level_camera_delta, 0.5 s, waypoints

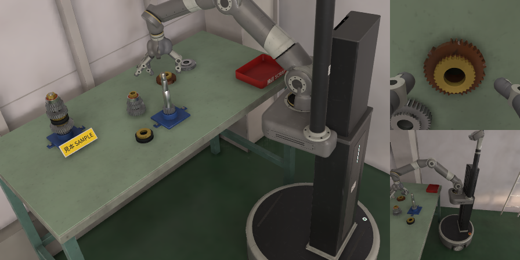R -257 1039 1807, 1 100 9, -100 0 5, 102, tips 0 -64 176, 30 125 157, 0 62 178, -30 122 159. Base. Camera 1094, -7 61 79, 99 11 0

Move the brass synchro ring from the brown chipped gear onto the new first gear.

R501497501490500501501t500500500i500501501m500501500r500503497 B500500500
